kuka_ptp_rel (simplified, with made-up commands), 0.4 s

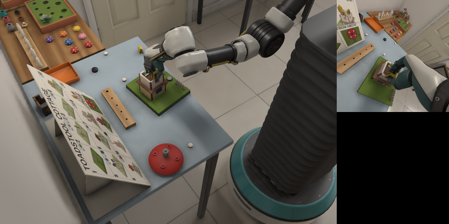R joints 36 1 70 -36 -97 73, 552 -340 933, -1 1 -100, 16 -99 -1, 8, tips 15 35 124, 23 58 126, 6 58 125, -10 42 56, -22 42 51. Torso joints 402. Base. Camera 891 305 1684, -31 -51 -80, -85 53 -2

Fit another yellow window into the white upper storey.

PTP_REL {A1 -0.52, A2 0.09, A3 -0.90, A4 0.17, A5 1.18, A6 0.81}
GRIP(0.0)
